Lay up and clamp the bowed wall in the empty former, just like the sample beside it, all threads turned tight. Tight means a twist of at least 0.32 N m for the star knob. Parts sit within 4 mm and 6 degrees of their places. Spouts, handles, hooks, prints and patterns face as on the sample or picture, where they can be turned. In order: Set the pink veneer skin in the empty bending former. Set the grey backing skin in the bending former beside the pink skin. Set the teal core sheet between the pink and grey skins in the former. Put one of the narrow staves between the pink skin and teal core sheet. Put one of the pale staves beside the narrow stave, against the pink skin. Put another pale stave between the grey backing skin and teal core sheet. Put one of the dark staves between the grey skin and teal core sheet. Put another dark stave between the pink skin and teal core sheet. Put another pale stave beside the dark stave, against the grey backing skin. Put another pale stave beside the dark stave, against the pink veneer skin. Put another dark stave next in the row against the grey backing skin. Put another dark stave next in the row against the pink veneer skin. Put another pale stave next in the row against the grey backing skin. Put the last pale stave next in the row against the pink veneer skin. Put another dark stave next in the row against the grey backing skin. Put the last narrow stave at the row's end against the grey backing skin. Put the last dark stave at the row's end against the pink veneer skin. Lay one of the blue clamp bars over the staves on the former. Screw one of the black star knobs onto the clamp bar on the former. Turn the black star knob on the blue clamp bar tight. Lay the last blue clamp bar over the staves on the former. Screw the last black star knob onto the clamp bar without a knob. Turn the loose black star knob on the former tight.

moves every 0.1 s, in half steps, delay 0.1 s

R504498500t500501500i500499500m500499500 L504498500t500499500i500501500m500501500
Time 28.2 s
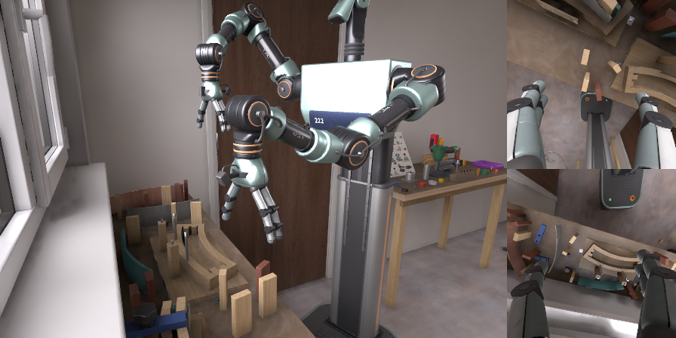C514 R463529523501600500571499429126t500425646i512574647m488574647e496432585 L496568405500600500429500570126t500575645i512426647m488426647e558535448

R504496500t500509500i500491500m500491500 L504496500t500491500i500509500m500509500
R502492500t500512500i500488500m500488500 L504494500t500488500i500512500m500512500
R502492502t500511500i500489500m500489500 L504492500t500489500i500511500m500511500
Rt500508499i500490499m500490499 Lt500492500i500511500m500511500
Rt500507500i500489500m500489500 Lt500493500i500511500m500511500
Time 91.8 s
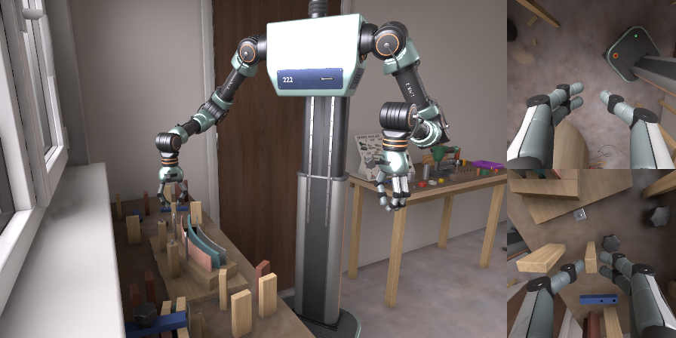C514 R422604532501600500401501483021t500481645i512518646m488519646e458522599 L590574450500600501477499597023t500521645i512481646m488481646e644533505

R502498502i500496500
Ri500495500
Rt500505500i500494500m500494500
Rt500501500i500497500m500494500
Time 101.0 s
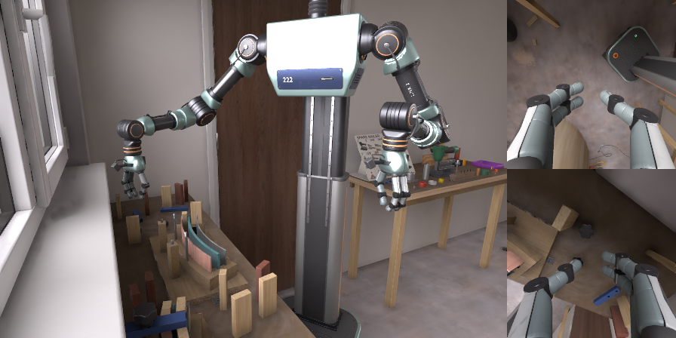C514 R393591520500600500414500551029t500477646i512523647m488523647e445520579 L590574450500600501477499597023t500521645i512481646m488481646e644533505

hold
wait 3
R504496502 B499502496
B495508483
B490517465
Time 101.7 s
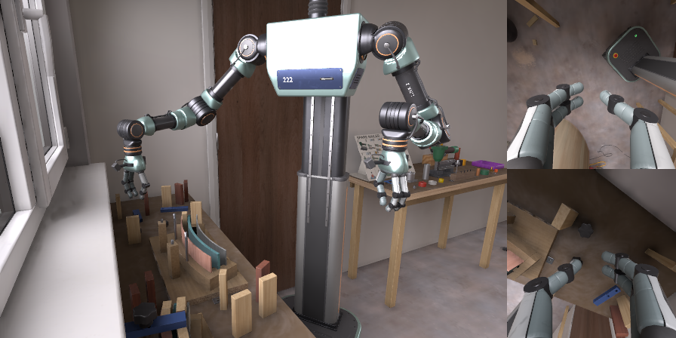C514 R394591522500600500415500552029t500477646i512523647m488523647e446520580 L589574449500600501478499598023t500521645i512481646m488481646e644533505

B485526448
B482531438
B480533432
B481533433
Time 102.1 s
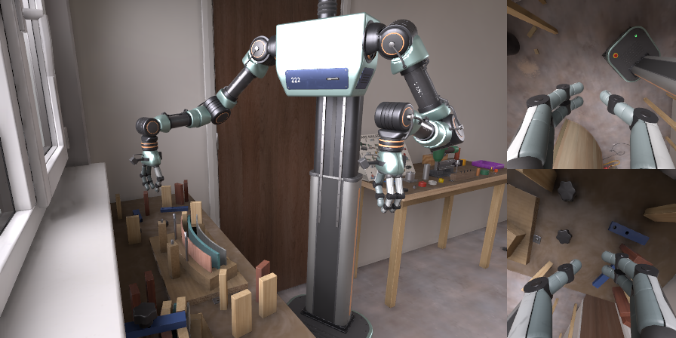C514 R404591547500600501423500564029t500477646i512523647m488523647e461520595 L586574446500600500493500600023t500521645i512481646m488481646e648533494

B484529441
R496502498 B488522455
B493512473
hold
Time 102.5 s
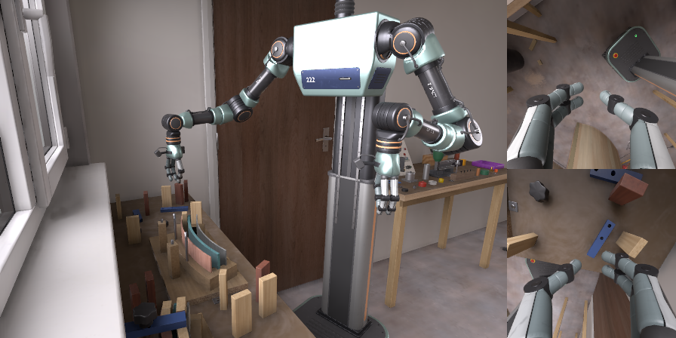C514 R418590571500600500434500575029t500477646i512523647m488523647e483520611 L583574444500600501508499600023t500521645i512481646m488481646e650533481

hold
hold
hold
hold
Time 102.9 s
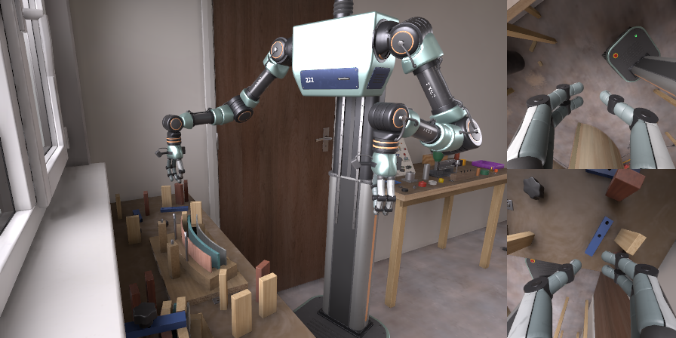C514 R417591572500600500435500576029t500477646i512523647m488523647e485520612 L581574444500600501509499600023t500521645i512481646m488481646e650533479

hold
hold
hold
hold
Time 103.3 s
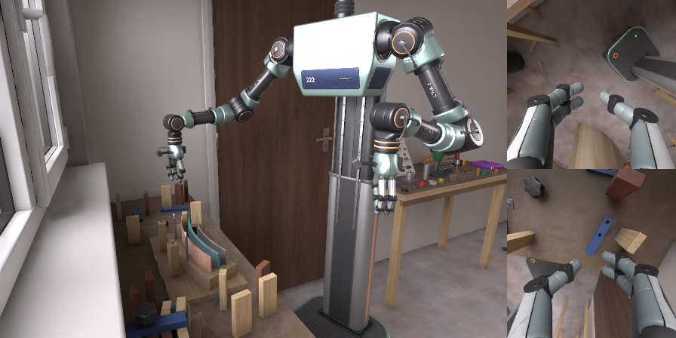C514 R418590572500600500434500576029t500477646i512523647m488523647e485520612 L582574444500600501509499600023t500521645i512481646m488481646e650533479

hold
R494500508500508500500
R485502517500518500500
R466508534500532500500
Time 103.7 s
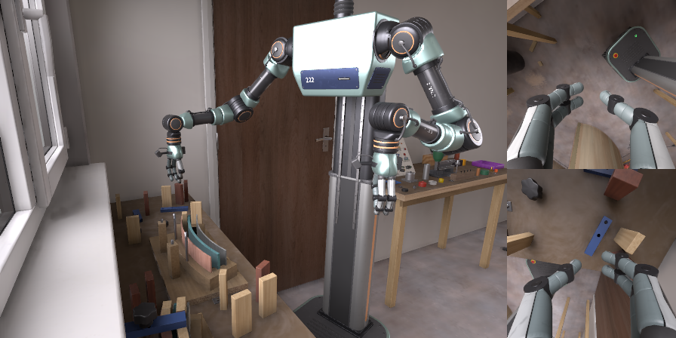C514 R416591573501600500437500578029t500477646i512523647m488523647e485520612 L582574444500600501509499600023t500521645i512481646m488481646e650533479

R449514547500546502500
R439516555500556502500
R441516553500554500500
R456510541500542500500
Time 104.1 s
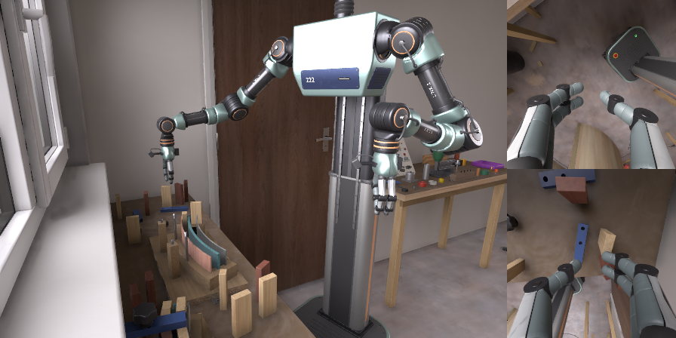C514 R406594583501600500466500594029t500477646i512523647m488523647e480518608 L582574444500600501509499600023t500521645i512481646m488481646e650533479

R475506525500524502500
R491500512502512502500
R500498504
hold
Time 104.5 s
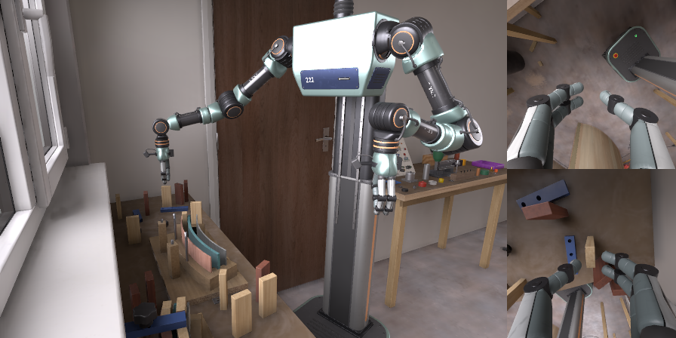C514 R400596587501600500482500598029t500477646i512523647m488523647e475515603 L582574444500600501509499600023t500521645i512481646m488481646e650533479

hold
hold
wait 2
R504496498
hold
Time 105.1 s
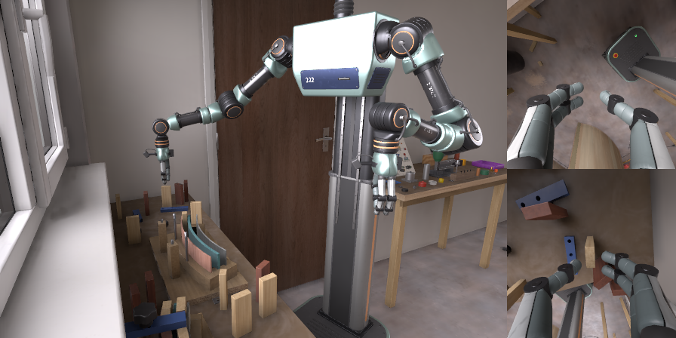C514 R400596587501600500482500598029t500477646i512523647m488523647e475515603 L582574444500600501509499600023t500521645i512481646m488481646e650533479

hold
hold
R504504500
R504512500
R502524500
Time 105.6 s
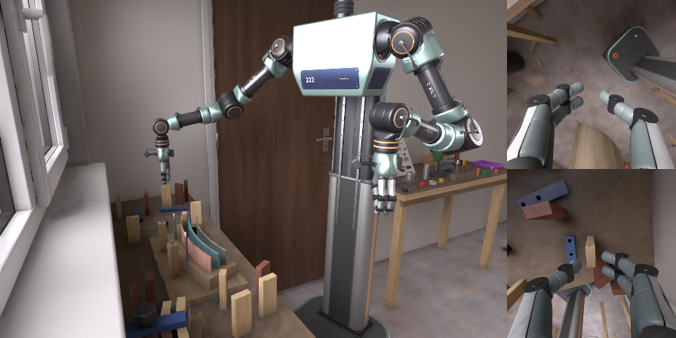C514 R401596587501600500482500598029t500477646i512523647m488523647e475515603 L582574444500600501509499600023t500521645i512481646m488481646e650533479

R502532500t500502500i500499500m500499500
R502530500t500506498i500495499m500495499
R502518500t500502500i500497500m500497500
R502508500t500506498i500495498m500495498
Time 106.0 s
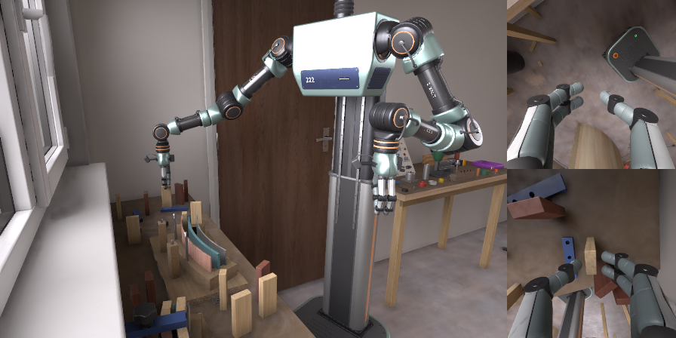C514 R401602587501600500482500598026t500478646i512522647m488522647e474516598 L582574444500600501509499600023t500521645i512481646m488481646e650533479

Rt500499500i500499500m500499500
Ri500501500m500501500
Rt500502501i500498501m500498501
Ri500496501m500496501
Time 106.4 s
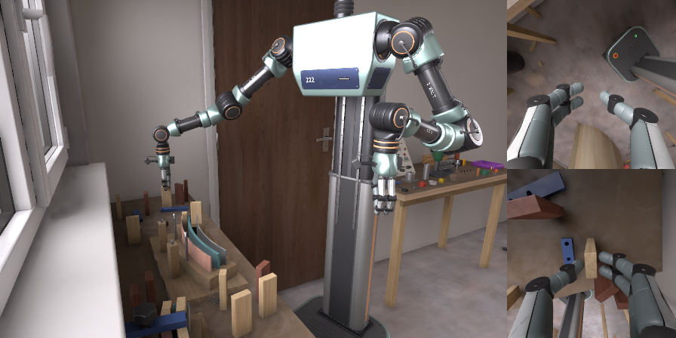C514 R401604587501600500482500598022t500480645i512519646m488519646e474516597 L582574444500600501509499600023t500521645i512481646m488481646e650533479

Ri500495500
Rt500505500i500494500m500494500
Rt500503500i500494500m500494500
Rt500501499i500498499m500498499
Rt500508496i500494497m500494497
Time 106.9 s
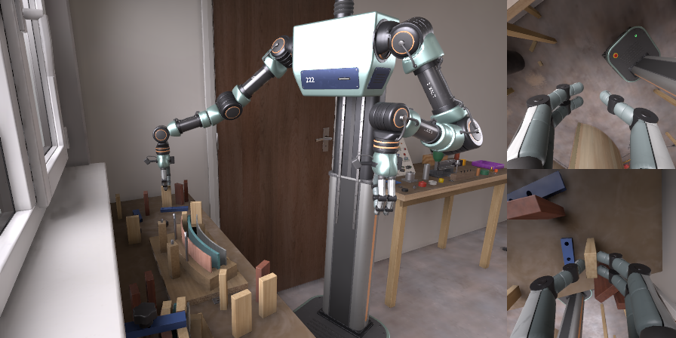C514 R401604587500600500482500598014t500484646i512514647m488515648e474516597 L582574444500600501509499600023t500521645i512481646m488481646e650533479

Rt500515493i500490495m500490495
Rt500518492i500487495m500487495
hold
Rm500487495
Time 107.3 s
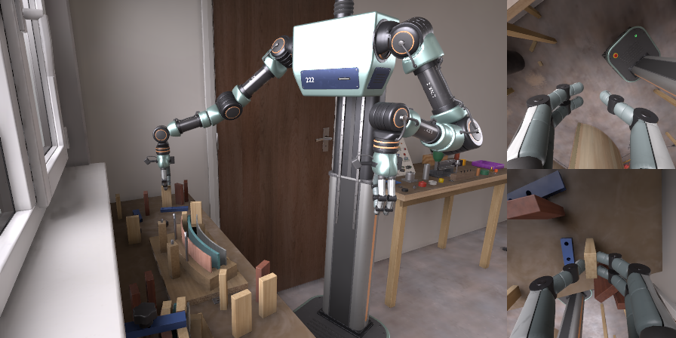C514 R401604587501600501482500598012t500485645i512513646m488514647e474516597 L582574444500600501509499600023t500521645i512481646m488481646e650533479

hold
Ri500487495
R502494500
R504482496498498500500
R507468488498494500500
R516460469500484500500
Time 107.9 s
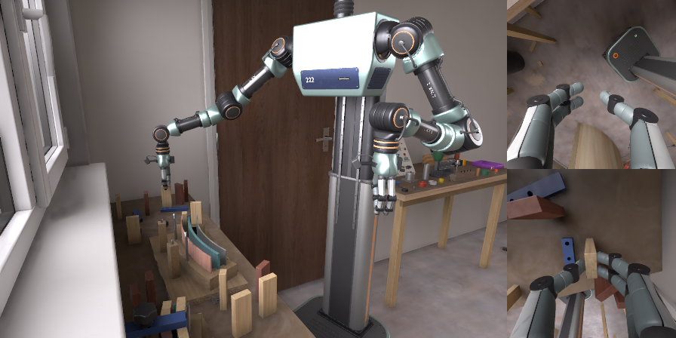C514 R401603587501600500481500598011t500485645i512514647m488514647e474516598 L582574444500600501509499600023t500521645i512481646m488481646e650533479

R527458445500474500500
R539456412500458500500
R549454389500448500500
R553454375502442500500
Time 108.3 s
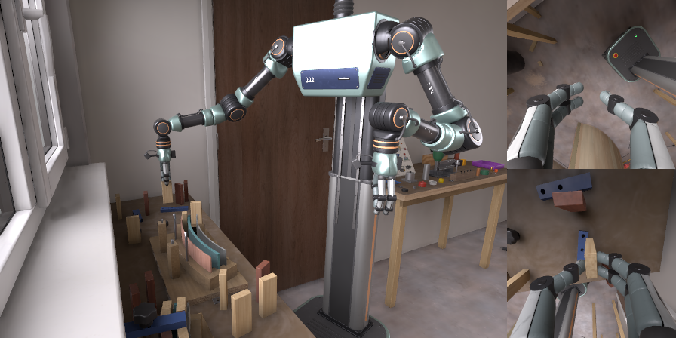C514 R405595576500600500464500593011t500485645i512514647m488514647e478519602 L582574444500600501509499600023t500521645i512481646m488481646e650533479

R556454373502440500500
R556454371500438500500
R555454377500440500500
R553454377500442500500
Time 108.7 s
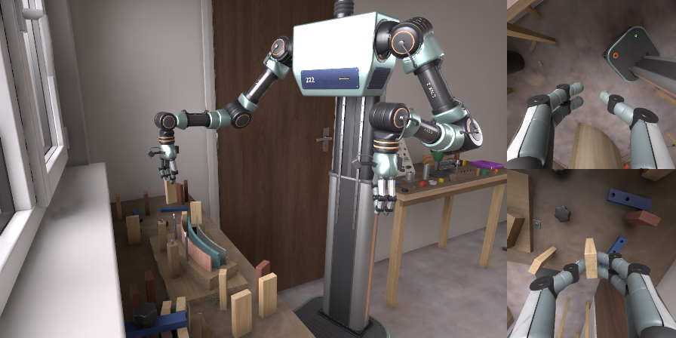C514 R416586550500600501429499570011t500485645i512514647m488514647e483526593 L582574443500600501509499600023t500521645i512481646m488481646e650533479

R553454377500442500500
R554454373500440500500
R556456373500440502500
R556462373500438500500
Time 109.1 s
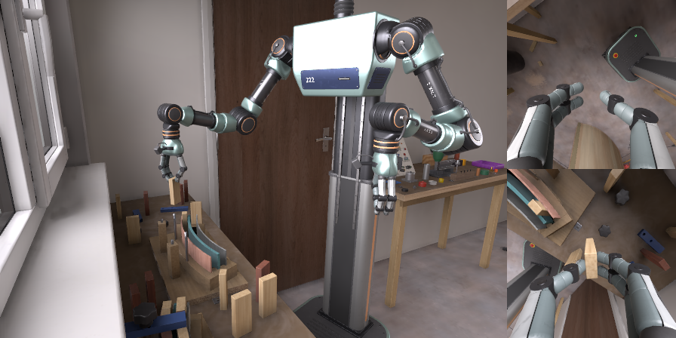C514 R427577525499600501406498535011t500485645i512514647m488514647e489530574 L582574444500600501509499600023t500521645i512481646m488481646e650533479

R555472377500440500500
R551484385500444500500
R544498400500452500500
R532508430500464500500
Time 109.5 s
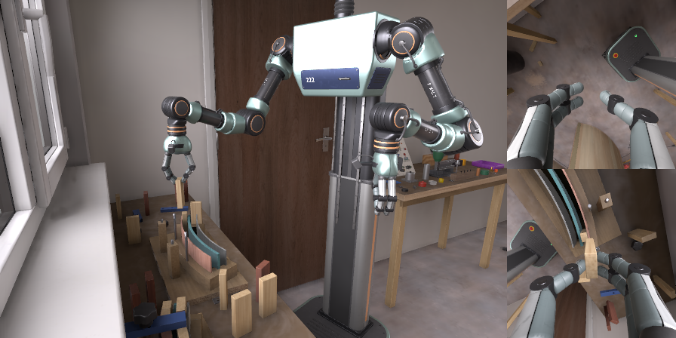C514 R438571499498600500400498493011t500485645i512514647m488514647e496529552 L582574443500600501509499600023t500521645i512481646m488481646e650533480

R520514459498478502500
R507510484
R502504498
R500498504500500500500
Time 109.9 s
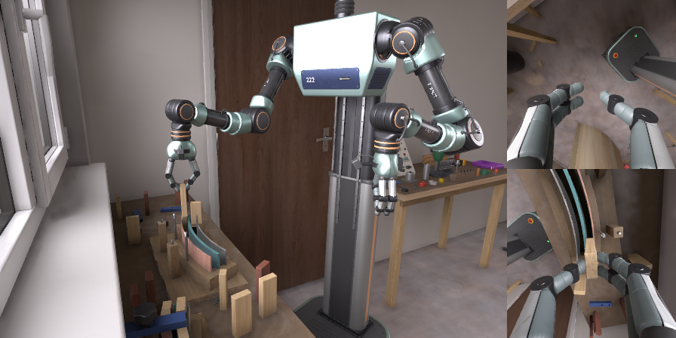C514 R443573488497600500403497475011t500485645i512514647m488514647e500527544 L582574443500600501509499600023t500521645i512481646m488481646e651533479

hold
hold
R502500500
R502502500498504502500
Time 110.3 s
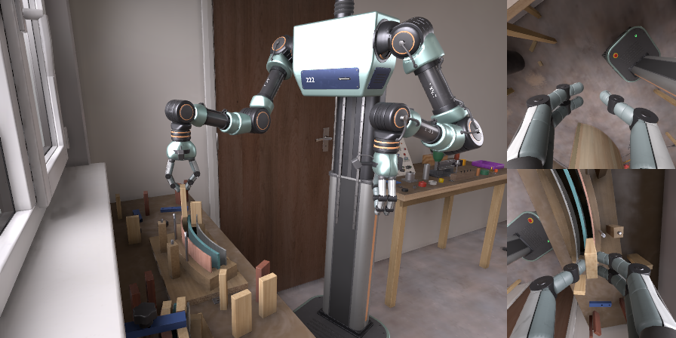C514 R443573488497600500403497475011t500485645i512514647m488514647e500527544 L582574443500600501509499600023t500521645i512481646m488481646e651533479

R502506502
R502508504500502500500
R502510502
R500510502
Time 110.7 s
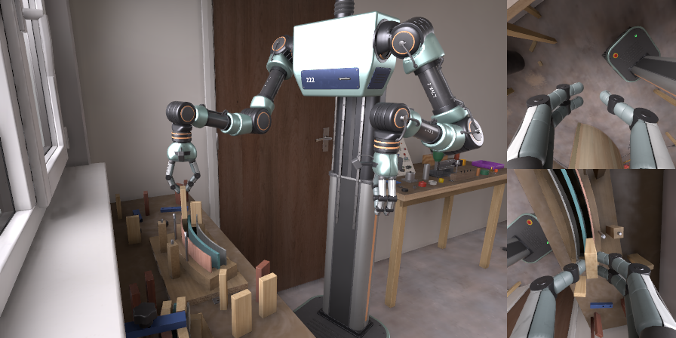C514 R443575488497600499403497477011t500485645i512514647m488514647e501527544 L582574443500600501509499600023t500521645i512481646m488481646e651533479

R500510502
R500510502
R502510502
R502510502
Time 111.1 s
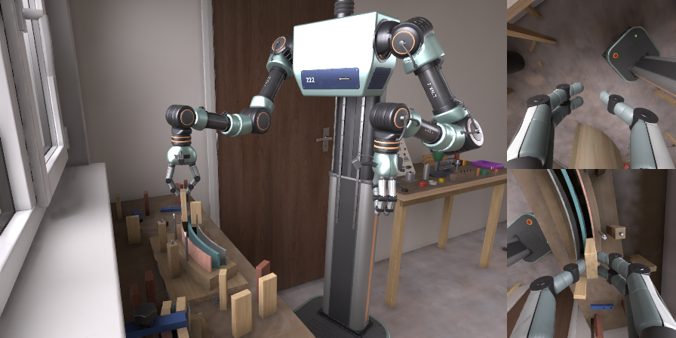C514 R443577488497600500403497477011t500485645i512514647m488514647e500527544 L582574443500600501509499600023t500521645i512481646m488481646e651533479

R502510502
R502510502
R502508502
hold
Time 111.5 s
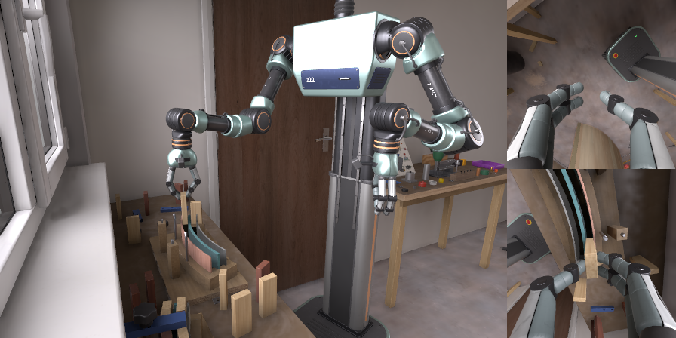C514 R443580488497600500403497477011t500485645i512514647m488514647e501527545 L582574443500600501509499600023t500521645i512481646m488481646e651533479

R500500504
hold
hold
R502498502
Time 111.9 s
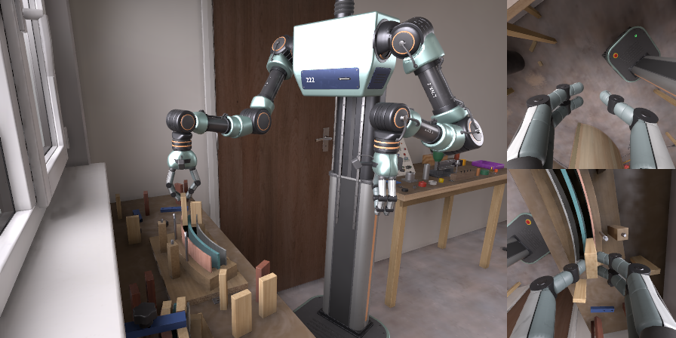C514 R443581488497600500403497477011t500485645i512514647m488514647e501528545 L582574443500600501509499600023t500521645i512481646m488481646e651533479

hold
hold
R500498504
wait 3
R502506502
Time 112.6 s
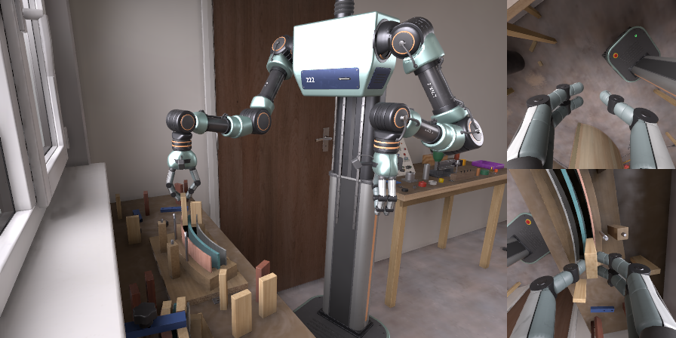C514 R443581489497600500403497477011t500485645i512514647m488514647e501528545 L582574443500600501509499600023t500521645i512481646m488481646e651533479

R502520502
R500542504
R500558504
R500566504
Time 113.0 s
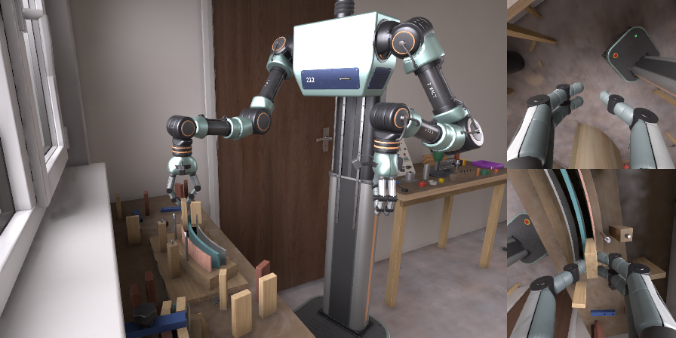C514 R443587489497600500403497477011t500485645i512514647m488514647e501528545 L582574443500600501509499600023t500521645i512481646m488481646e651533479

R500564504
R500548504
R502530502
hold
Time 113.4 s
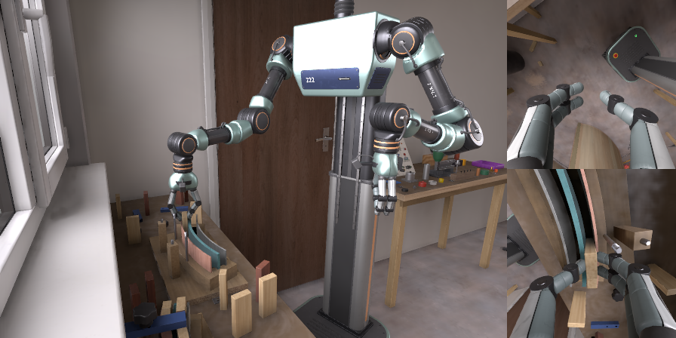C514 R442599489497600500403497477011t500485645i512514647m488514647e500527545 L582574443500600501509499600023t500521645i512481646m488481646e651533479

hold
R502500502t500515494i500486494
hold
Rt500512495i500490495m500490496
Rt500504499i500497499m500497499
Rt500499500i500501500m500501500
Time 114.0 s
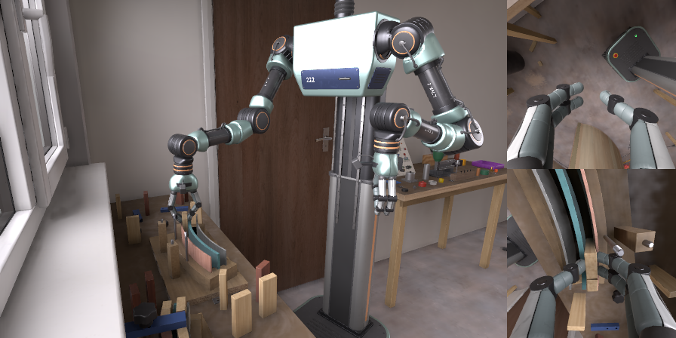C514 R443599489497600500403497477012t500485645i512514646m488514647e499527545 L582574443500600501509499600023t500521645i512481646m488481646e650533479

Rt500498500i500502500m500502500
Rt500497500i500503500m500503500
Ri500503500m500503500
hold
Ri500502500m500502500
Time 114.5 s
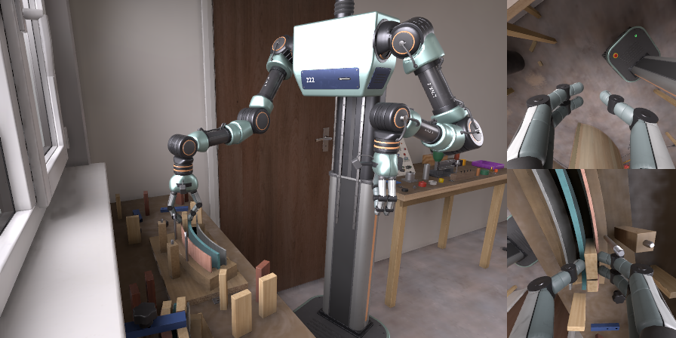C514 R443600489497600500403497477018t500482645i512517646m488517647e499527545 L582574443500600501509499600023t500521645i512481646m488481646e650533479

Rt500499500
hold
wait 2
R500484502t500491500i500508500m500508500
R500468502t500483500i500516500m500516500
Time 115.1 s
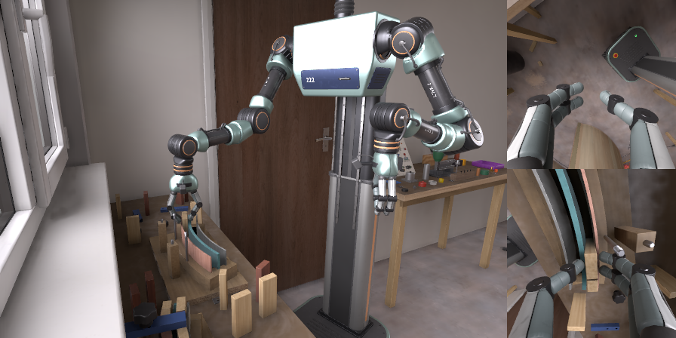C514 R443600489497600500403497477021t500480645i512519647m488519647e499527545 L582574443500600501509499600023t500521645i512481646m488481646e651533479

R502448506t500485500i500515500
R503440512
R502450526500502500500
R501474546500506498500
